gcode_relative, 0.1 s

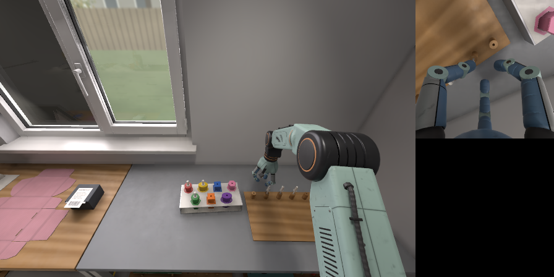R 596 -51 158, -1 1 -100, 91 42 -1, 35, tips 0 -25 146, 22 13 146, -22 13 147. Base. Camera 57 213 799, 81 3 -58, 4 -100 0

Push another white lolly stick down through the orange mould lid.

G91 G1 X-0.3 Y-11.7 Z-5.9 A0.0 B0.0 C0.0 S34.8
